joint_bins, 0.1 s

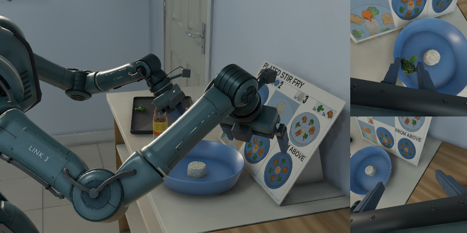R joints 54 40 -17 83 -112 91 -24, 604 -301 220, 47 44 -76, 67 -74 -1, 110. L joints 52 25 -49 98 -134 78 16, 567 60 113, 48 -35 -80, -58 -81 0, 35. Torso joints 386. Base. Camera 193 -1068 611, 27 89 -37, 96 -28 1

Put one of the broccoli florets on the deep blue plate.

128 128 128 128 128 128 128 255 121 126 123 131 120 124 133 69 128 128 128 128
